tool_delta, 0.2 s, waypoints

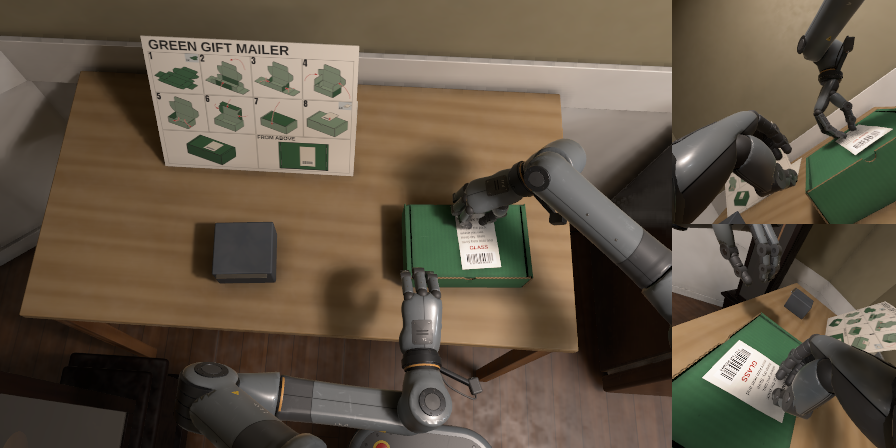R 261 1121 420, -1 100 -7, -100 -1 -3, 12, tips 18 33 122, 25 62 124, 6 62 123, -14 65 121. L 140 1063 269, -1 71 70, 1 70 -71, 23, tips 16 -27 124, 25 -67 125, 6 -67 124, -14 -67 121. Base. Camera 1213, -1 94 35, 100 2 0

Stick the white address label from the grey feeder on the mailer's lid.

R500497496501501500508t499495502i500503500m500504502r500501501 L500499502500500500501t500500500i500501500m500500500r500500500 B500500500
